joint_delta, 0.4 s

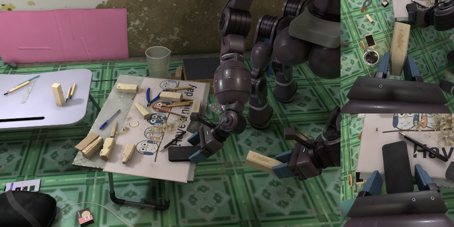R joints 70 10 -32 41 -37 -64 -65, 709 -143 286, 49 -53 -69, -74 -67 -2, 78. L joints 58 19 8 78 56 -74 101, 728 165 441, 19 -69 -70, -97 -26 0, 36. Torso joints 7. Camera 1402 362 1169, -57 -51 -64, -65 76 -2

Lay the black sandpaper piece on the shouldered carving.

R483511504554507476474500 L499500500501500500500464
